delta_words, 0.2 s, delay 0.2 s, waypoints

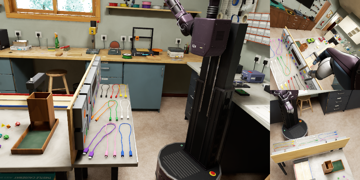R -35 -29 1307, 1 100 -1, -89 0 -45, 11, tips 12 23 105, 13 55 105, 5 37 63, -8 34 56, -18 33 50. Base. Camera 611, 2 38 93, 100 -6 0

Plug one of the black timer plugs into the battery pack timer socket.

R left 28 down 71 away 42 tipnear 4 cw 3 tipright 6 open 1t500500500i500500500m501500500r500499499l500500500
